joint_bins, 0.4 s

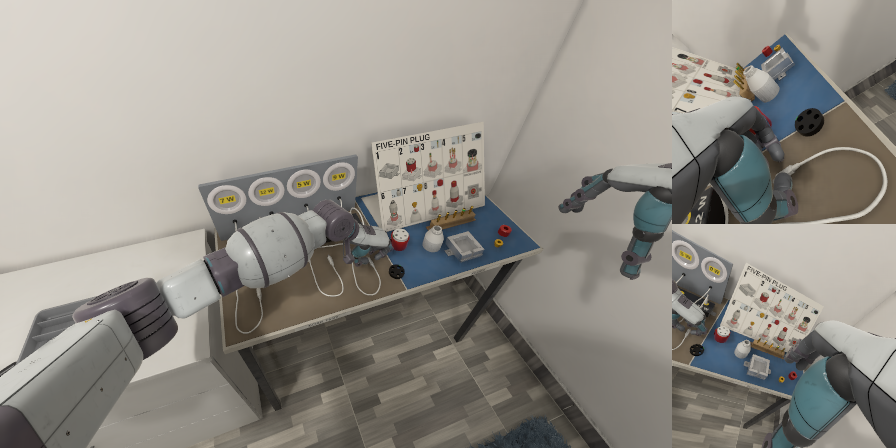R joints 18 139 -37 137 55 -10 73, 427 -477 381, 0 0 -100, 100 0 0, 119, tips 21 -14 152, 30 130 154, 6 130 155. L joints 61 16 -73 79 60 -47 -19, 676 -162 15, 8 -1 -100, -31 95 -4, 7, tips 24 -39 133, 26 -79 135, 9 -54 93. Torso joints 549. Base. Head -5 46. Camera 134 -7 748, 69 -6 -72, -9 -100 0

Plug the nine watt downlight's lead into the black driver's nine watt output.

128 128 128 128 128 128 128 255 128 128 128 128 128 128 128 128 128 125 127 127 124 127 131 126 12 128 126 128 128 130 128 128 128 128 128 128 128 128 128 128
